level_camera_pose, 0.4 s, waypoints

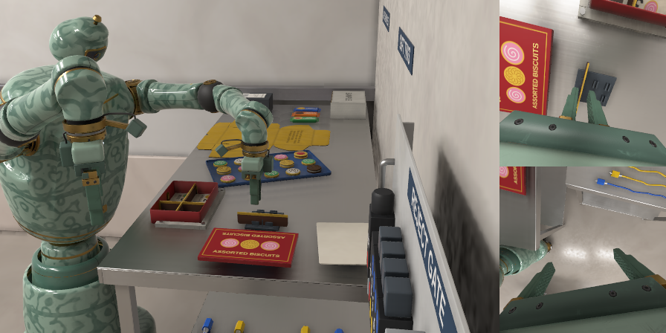R -277 383 861, 0 100 1, 26 1 -96, 110. L -1 569 1285, -1 100 0, 21 0 98, 18. Base. Camera 651, -1 35 94, 100 3 0
R431596465500600501526501404110 L500642571499600500521500598018 B500500500

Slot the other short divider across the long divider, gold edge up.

L500653571500600500521500598018
